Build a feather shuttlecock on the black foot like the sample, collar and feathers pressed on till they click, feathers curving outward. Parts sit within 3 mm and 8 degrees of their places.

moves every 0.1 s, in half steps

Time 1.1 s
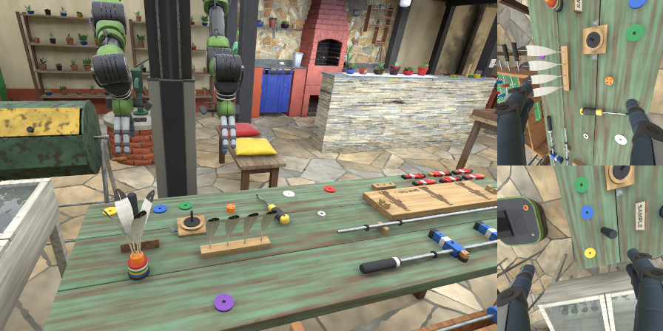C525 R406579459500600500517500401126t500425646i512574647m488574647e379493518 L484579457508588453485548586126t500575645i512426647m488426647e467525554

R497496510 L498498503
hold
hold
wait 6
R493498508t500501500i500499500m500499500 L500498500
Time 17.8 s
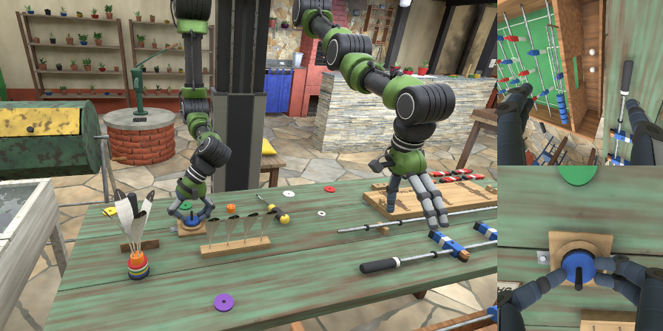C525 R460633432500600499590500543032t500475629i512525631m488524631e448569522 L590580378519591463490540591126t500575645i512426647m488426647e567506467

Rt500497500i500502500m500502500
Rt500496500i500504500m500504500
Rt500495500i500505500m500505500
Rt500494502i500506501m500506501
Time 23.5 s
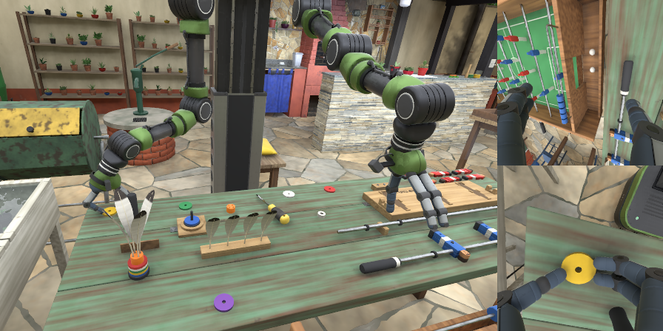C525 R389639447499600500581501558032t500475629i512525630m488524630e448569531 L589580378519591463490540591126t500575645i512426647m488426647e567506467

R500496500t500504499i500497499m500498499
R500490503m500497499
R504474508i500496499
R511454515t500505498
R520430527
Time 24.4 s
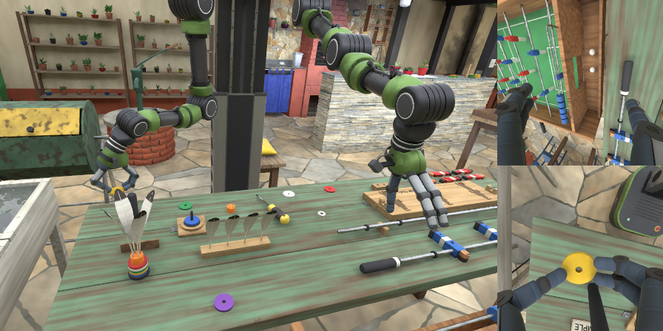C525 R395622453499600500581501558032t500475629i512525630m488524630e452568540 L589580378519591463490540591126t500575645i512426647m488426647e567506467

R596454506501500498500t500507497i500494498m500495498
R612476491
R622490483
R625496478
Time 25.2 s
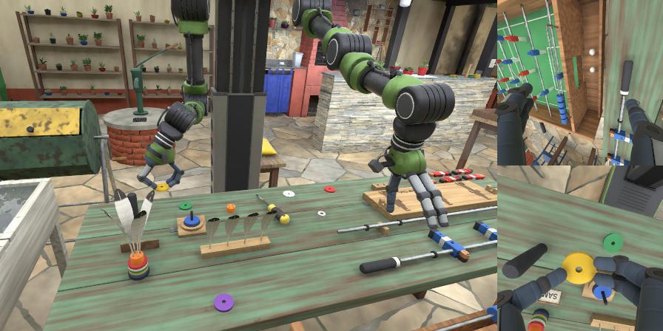C525 R436614449499600500581501558032t500475629i512525630m488524631e445568545 L589580378519591463490540591126t500575645i512426647m488426647e567506467

R612518445
R601526437
R587530436
R565528446
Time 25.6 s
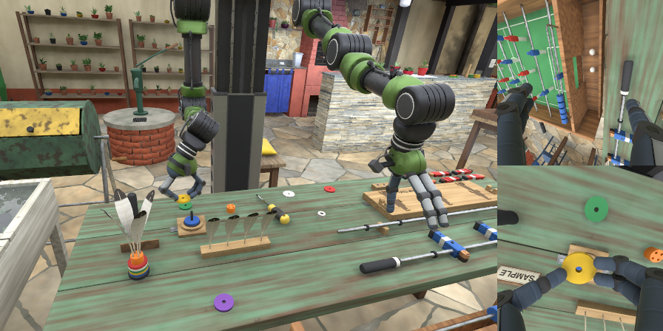C525 R454618438499600500581500558032t500475629i512525630m488524631e445569532 L589580378519591463490540591126t500575645i512426647m488426647e567506467

R544520462
R525512478
hold
R503502500
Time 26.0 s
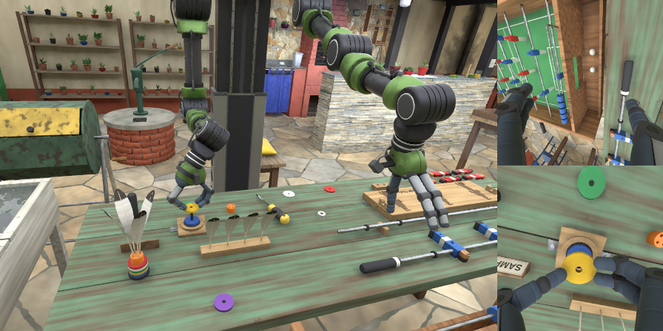C525 R460621433500600500581500558032t500475629i512525630m488524631e447569526 L590580378519591463490540591126t500575645i512426647m488426647e567506467

hold
hold
hold
R500502500
R500504500
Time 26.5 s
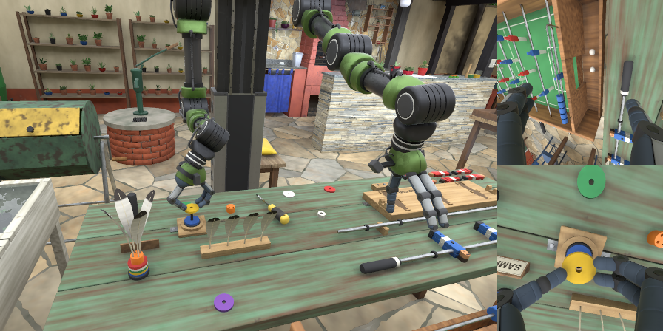C525 R460622433500600500581500559032t500475629i512525630m488524631e447569526 L590580378519591463490540591126t500575645i512426647m488426647e567506467

R501510498
R500518500
R500530500
R499538502
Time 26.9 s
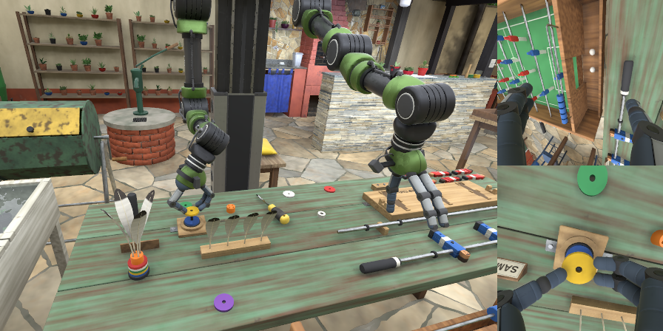C525 R460625433500600500581500558032t500475629i512525630m488524631e447569525 L590580378519591463490540591126t500575645i512426647m488426647e567506467

R499538502
R500532503
R500520503
hold
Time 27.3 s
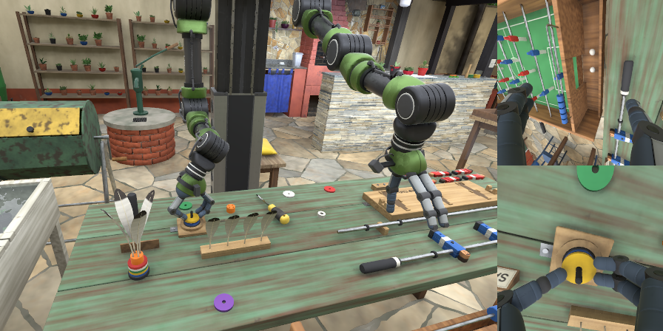C525 R460630433500600500581500558032t500475629i512525630m488524631e447569525 L590580378519591463490540591126t500575645i512426647m488426647e567506467

hold
Ri500493497m500495499
hold
hold
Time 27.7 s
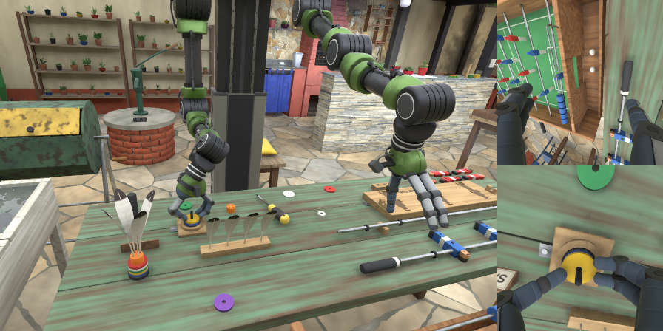C525 R460631433500600500581500558032t500475629i512525630m488524631e447569525 L590580378519591463490540591126t500575645i512426647m488426647e567506467

Rt500504498i500496498m500498499
Rt500501500i500500501m500500499
Rt500498500i500502500m500502500
Rt500497500i500503500m500503500
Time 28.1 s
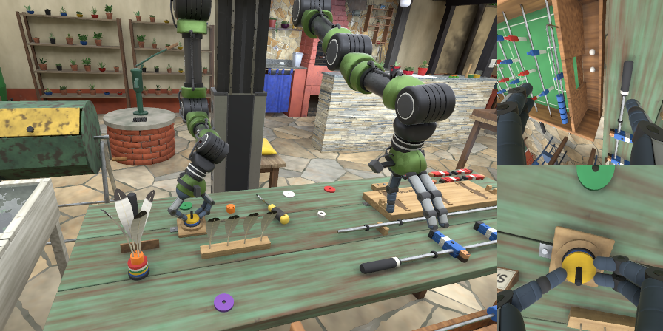C525 R460631433500600500581500558032t500475629i512525631m488524631e447569525 L590580378519591463490540591126t500575645i512426647m488426647e567506467

Rt500495500i500505500m500505500
Rt500493501i500506501m500507501
hold
hold
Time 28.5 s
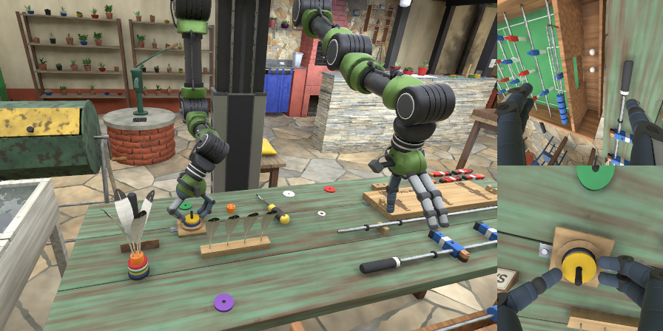C525 R460631433500600500581500558046t500468630i512531631m488531631e447569525 L590580378519591463490540591126t500575645i512426647m488426647e567506467

Ri500502500m500502500
hold
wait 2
R499492502
R499482502
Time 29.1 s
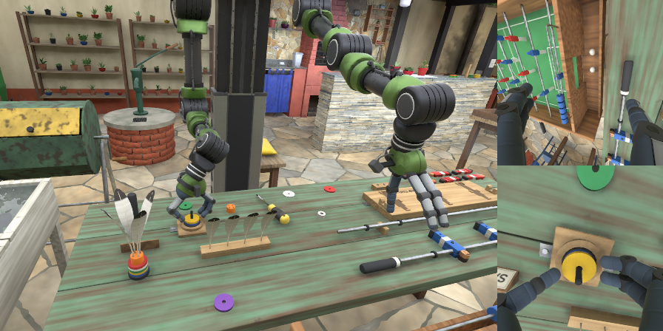C525 R460630433500600500581500558049t500467630i512533631m488533631e447569525 L590580378519591463490540591126t500575645i512426647m488426647e567506467

R497468508500496500500
R494458515500492500500
R486460537500482500500
R476472562500470500500
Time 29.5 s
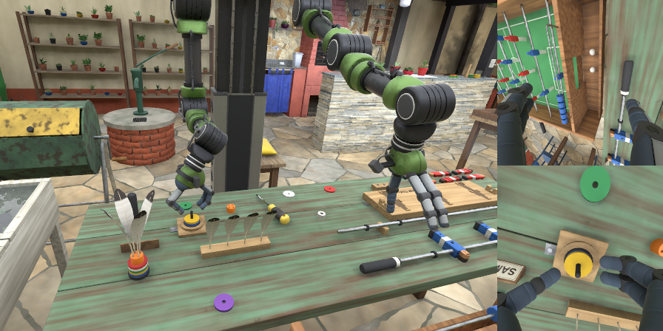C525 R459624436500600500577500564049t500467630i512533631m488533631e446569528 L590580378519591463490540591126t500575645i512426647m488426647e567506467

R466492586500458500500
R459510603500448500500
R458528608500444500500
R461542600498446499500
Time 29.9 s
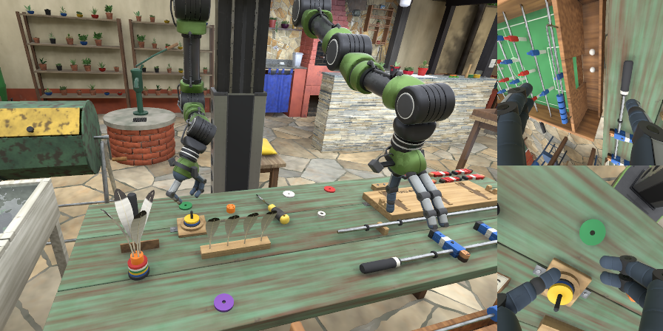C525 R453626451500600501558499581049t500467630i512533631m488533631e440567548 L589580378519591463490540591126t500575645i512426647m488426647e567506467

R469546579498456499500
R479542554498470499500
R488530531499482502500
hold
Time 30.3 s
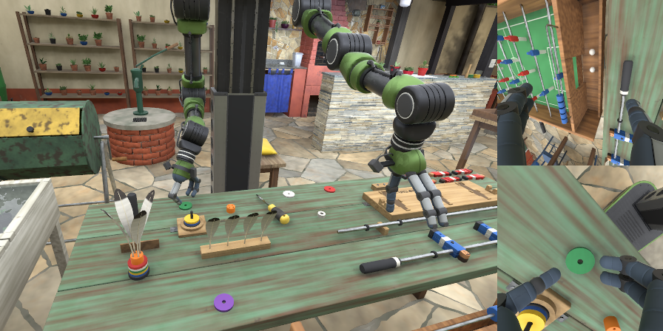C525 R449633462500600500539500592049t500467630i512533631m488533631e440563562 L590580379519591463490540591126t500575645i512426647m488426647e567506467

R498506506
hold
hold
hold
R500506500
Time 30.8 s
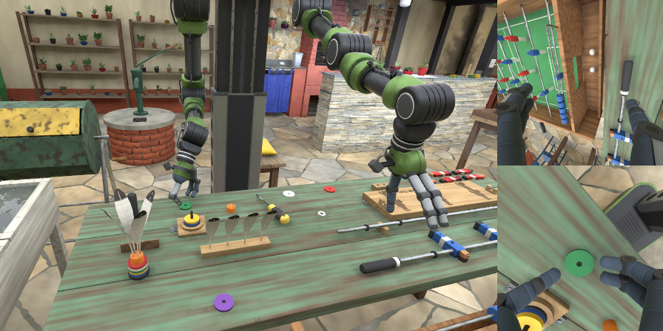C525 R448634462500600500538500592049t500467630i512533631m488533631e440563562 L589580378519591463490540591126t500575645i512426647m488426647e567506467

R501514498
R501522498
R502524501
R502520501
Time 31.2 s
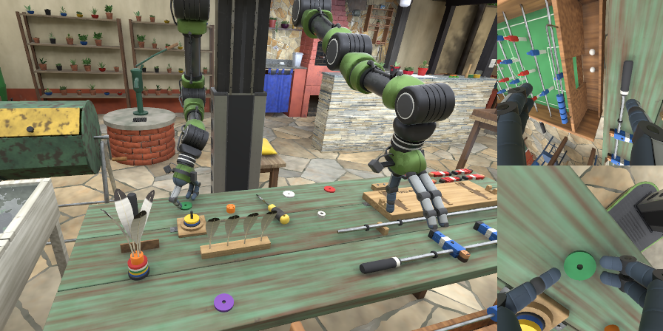C525 R449637461500600500538500592049t500467630i512533631m488533631e440563561 L589580378519591463490540591126t500575645i512426647m488426647e567506467

R500514500
R500508500
hold
hold
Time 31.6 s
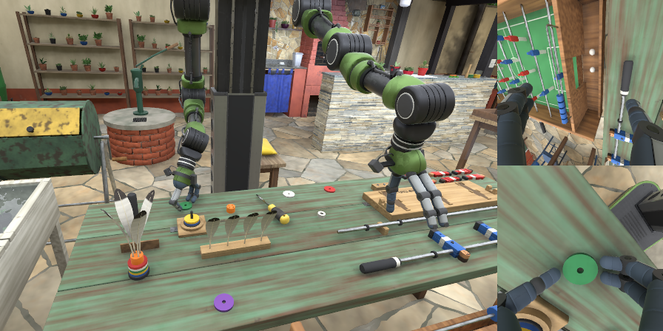C525 R449639461500600500538500592049t500467630i512533631m488533631e440563561 L589580378519591463490540591126t500575645i512426647m488426647e567506467

hold
Rt500504499i500496499m500496499
Rt500505499i500495499m500495499
hold
Rt500505500i500495500m500495500
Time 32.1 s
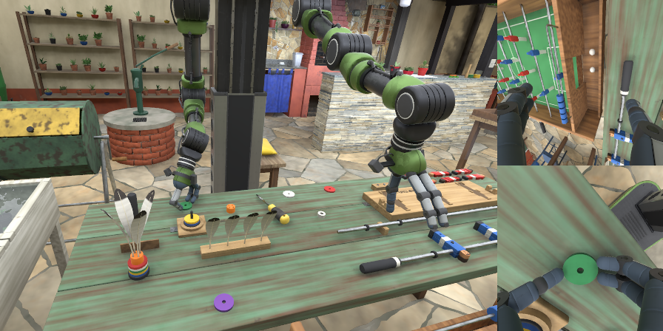C525 R449639461500600500538500592040t500471629i512528631m488528631e440563561 L589580378519591463490540591126t500575645i512426647m488426647e567506467

Rt500505500i500495500m500495500
Rt500505500i500495500m500495500
Rt500501500i500499500m500499500
Rt500502499i500498499m500499499
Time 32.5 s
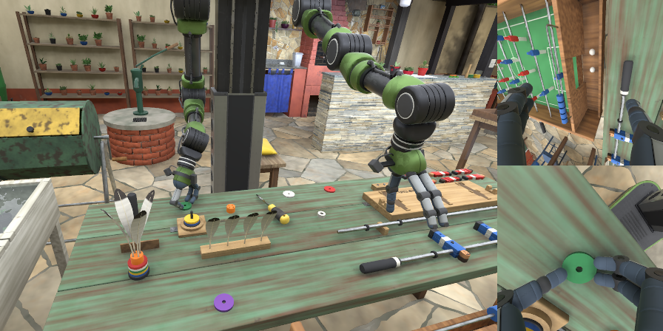C525 R449639461500600500538500592032t500475629i512525631m488524631e440563561 L590580378519591463490540591126t500575645i512426647m488426647e567506467

Rt500503498i500498498m500498498
R500496503t500505498i500496498m500496498
R500490503i500495499
R499478502t500506498m500495499
R500466500t500507498i500494499
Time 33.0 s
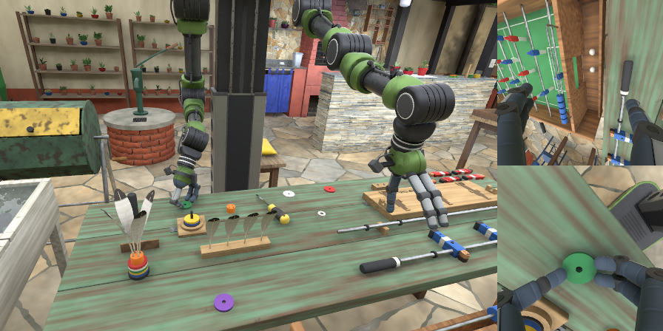C525 R449638461500600500538500592032t500475629i512525630m488524630e440563561 L589580378519591463490540591126t500575645i512426647m488426647e567506467

R504454491t500507497i500494498
R509446477
R518438454
R527436431
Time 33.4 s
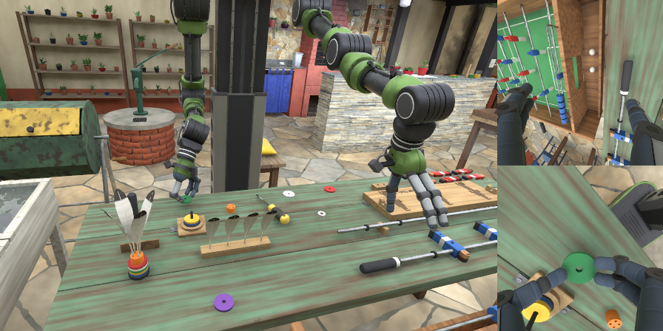C525 R450630459500600500538500592032t500475629i512525631m488524631e440564559 L589580379519591463490540591126t500575645i512426647m488426647e567506467

R534442414
R539454403501500498500
R538472407
R534490417
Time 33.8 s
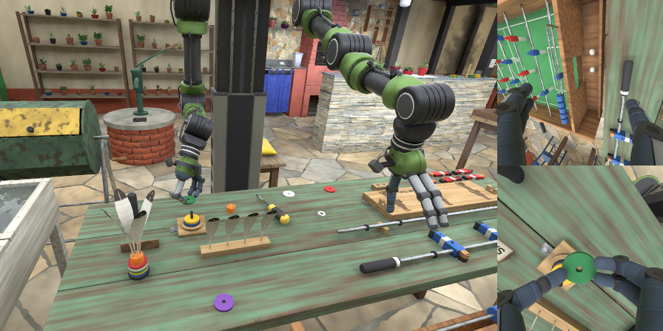C525 R455621444500600500538500592032t500475629i512525631m488524631e442568542 L589580378519591463490540591126t500575645i512426647m488426647e567506467

R525502440
R516506460
hold
hold
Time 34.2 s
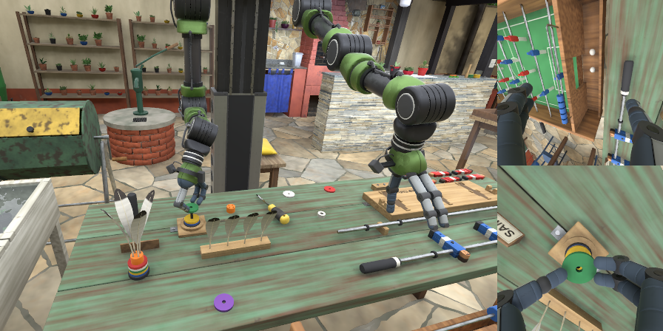C525 R460621433500600501538499592032t500475629i512525631m488524631e445569533 L590580378519591463490540591126t500575645i512426647m488426647e567506467

R500500500
hold
hold
hold
R502502501
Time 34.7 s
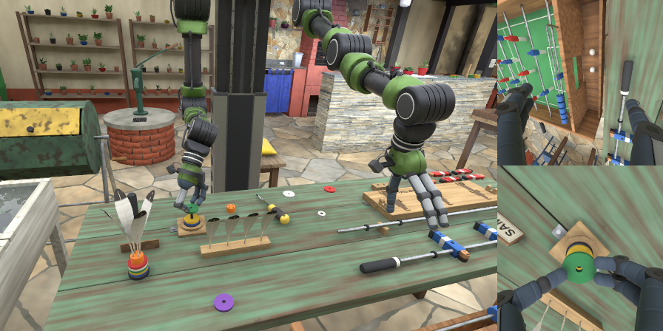C525 R460622433500600500538500592032t500475629i512525631m488524631e445569533 L590580378519591463490540591126t500575645i512426647m488426647e567506467

R502504501
R503508500
R502514501
R500522500
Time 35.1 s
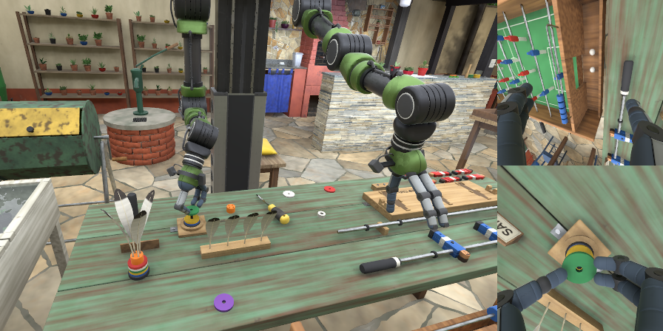C525 R460624433500600500538500592032t500475629i512525631m488524631e445569533 L590580378519591463490540591126t500575645i512426647m488426647e567506467

R499530502
R499532502
R500528503
R500518503
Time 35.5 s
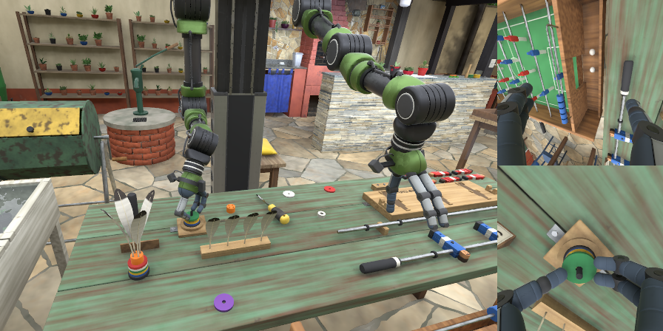C525 R460629433500600500538499592032t500475629i512525631m488524631e445569533 L589580378519591463490540591126t500575645i512426647m488426647e567506467

hold
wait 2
Rt500505498i500495498m500496498
Rt500502499i500498499m500499499
Rt500499500i500501500m500501500
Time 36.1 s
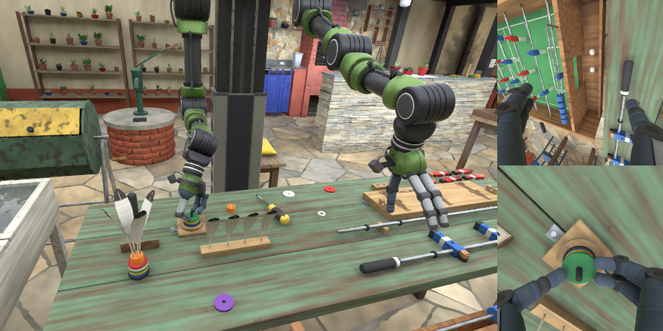C525 R460630433500600500538500592032t500475629i512525631m488524631e445569533 L590580378519591463490540591126t500575645i512426647m488426647e567506467

Rt500498500i500502500m500503500
Rt500496500i500504500m500504500
Rt500495500i500505500m500505500
Rt500493501i500506501m500506501
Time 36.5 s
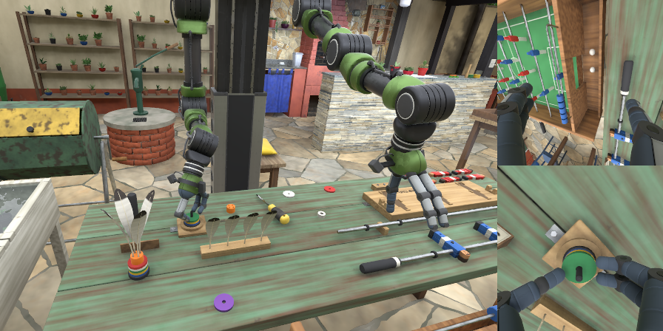C525 R460630433500600500538500592039t500472629i512528631m488528631e445569533 L590580378519591463490540591126t500575645i512426647m488426647e567506467

hold
hold
Ri500501500
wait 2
R499494502
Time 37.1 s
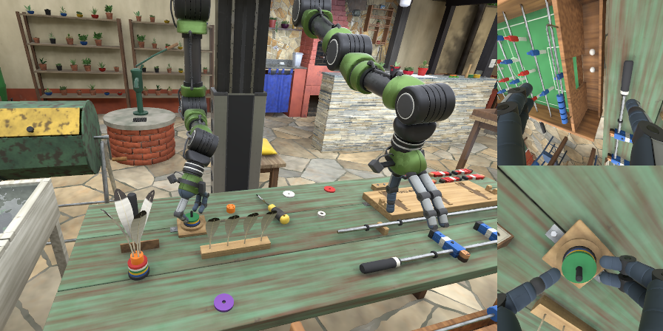C525 R460630433500600500538500592048t500467630i512532632m488532631e445569533 L590580378519591463490540591126t500575645i512426647m488426647e567506467

R500482503
R504470505
R521464515
R541464529500498500500
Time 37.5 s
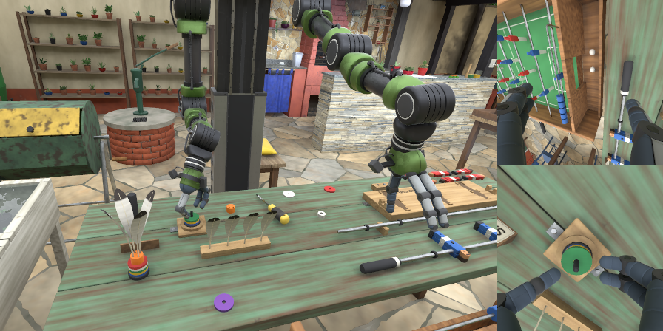C525 R462625434500600500538500592048t500467630i512532632m488532631e445569533 L589580378519591463490540591126t500575645i512426647m488426647e567506467

R569476548500496500500
R590490566500494500500
R605500576500494500500
R612502581500494500500
